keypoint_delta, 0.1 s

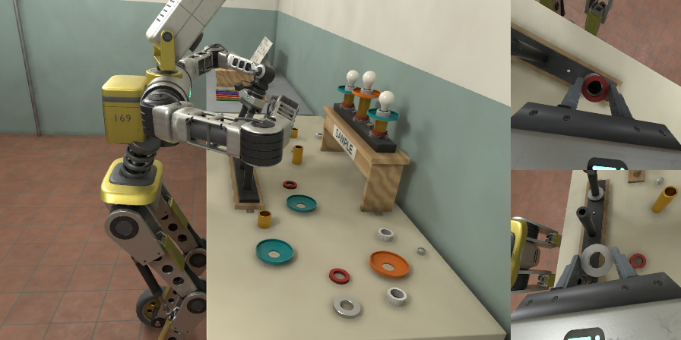R 52 460 1148, -24 77 59, 93 1 37, 56. L -19 483 1395, -35 93 -14, -37 0 93, 46. Base. Camera 618, 3 43 90, 100 -7 0

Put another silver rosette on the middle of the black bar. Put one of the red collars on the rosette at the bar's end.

R473488553517500508485499496 L500500500506500485494500516 B500500500
